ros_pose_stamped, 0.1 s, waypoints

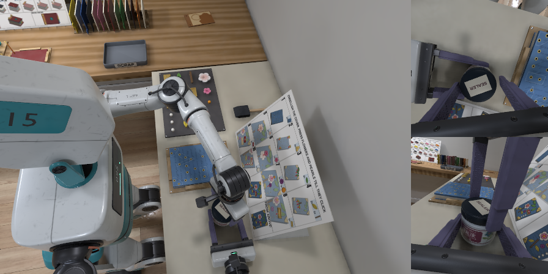R 443 -102 17, 2 95 -31, 100 -2 0, 78. L 442 -102 60, 0 0 -100, -37 93 0, 94. Base. Camera 319 -290 898, 12 48 -87, 98 -18 3
right_pose: {position: {x: 0.4431, y: -0.1024, z: 0.0175}, orientation: {x: -0.577, y: -0.566, z: -0.421, w: 0.411}}
right_gripper: {position: 0.0776}
left_pose: {position: {x: 0.4424, y: -0.1018, z: 0.0603}, orientation: {x: 0.186, y: -0.982, z: 0.000, w: 0.002}}
left_gripper: {position: 0.0943}
base: {forward: 0.0000, left: 0.0000, turn_left: 0.000}

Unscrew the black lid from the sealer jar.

right_pose: {position: {x: 0.4426, y: -0.1022, z: 0.0175}, orientation: {x: -0.580, y: -0.566, z: -0.419, w: 0.410}}
right_gripper: {position: 0.0686}
left_pose: {position: {x: 0.4424, y: -0.1016, z: 0.0609}, orientation: {x: 0.165, y: -0.986, z: 0.001, w: 0.002}}
